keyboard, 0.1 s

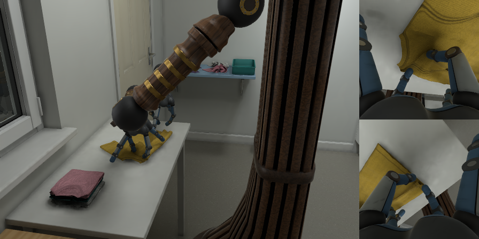R -96 665 1575, -1 100 1, 95 1 -31, 29, tips 0 -24 179, 143 0 160, 0 24 178, -140 0 163. L -193 698 1298, 0 100 0, -70 0 72, 58, tips 0 40 178, 145 0 159, 0 -38 178, -145 0 159. Base. Camera 1521, 0 38 92, 100 1 0

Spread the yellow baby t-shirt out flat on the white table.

L> r4 x30 thumb 0 -3 -1 index -2 0 1 middle 0 4 -1 ring 2 0 1
